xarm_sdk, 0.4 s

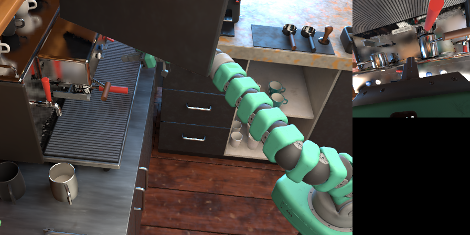R 255 -846 225, 62 -70 -35, 74 67 -1, 0. Camera 939 125 1128, -50 -49 -71, -75 65 8
arm.set_servo_cartesian([255.2, -845.9, 225.3, -178.0, 69.2, 134.0])
arm.set_gripper_position(0)

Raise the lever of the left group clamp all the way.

arm.set_servo_cartesian([315.1, -780.5, 173.1, -179.4, 63.4, 147.4])
